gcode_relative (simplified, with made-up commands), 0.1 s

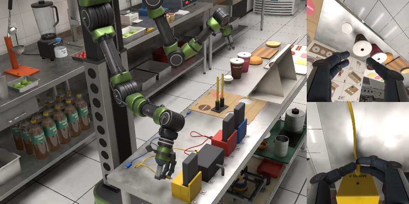R 594 -484 35, -2 0 -100, -8 100 0, 4, tips 0 -12 128, 12 9 130, -12 10 131. L 402 546 223, 22 22 -95, -52 85 8, 40, tips 0 29 145, 12 -28 146, -12 -28 147. Base. Camera 1245 -1390 965, -53 71 -47, 82 57 -7

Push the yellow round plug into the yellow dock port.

T1 G91 G1 X3.2 Y0.3 Z-0.3 A0.0 B0.0 C0.0 S0.0
T2 G91 G1 X0.0 Y0.0 Z0.0 A0.0 B0.0 C0.0 S39.9
